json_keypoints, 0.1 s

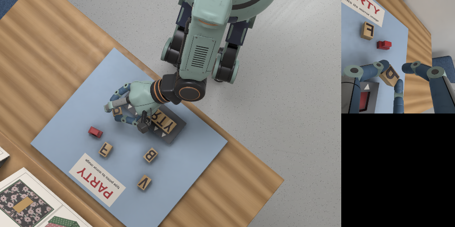R 430 -163 106, 43 -69 -59, -58 -71 40, 31, tips 0 -27 146, 14 8 143, -23 15 146. Base. Camera 533 34 1386, -11 -4 -99, -33 95 0
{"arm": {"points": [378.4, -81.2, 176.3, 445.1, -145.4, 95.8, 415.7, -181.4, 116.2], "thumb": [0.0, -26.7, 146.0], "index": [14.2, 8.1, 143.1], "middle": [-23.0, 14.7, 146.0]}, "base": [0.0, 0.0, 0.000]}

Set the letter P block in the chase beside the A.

{"arm": {"points": [383.9, -65.8, 174.8, 434.3, -144.5, 97.4, 409.7, -166.2, 111.8], "thumb": [0.0, -20.6, 144.0], "index": [13.9, 7.9, 142.9], "middle": [-17.4, 6.4, 143.0]}}
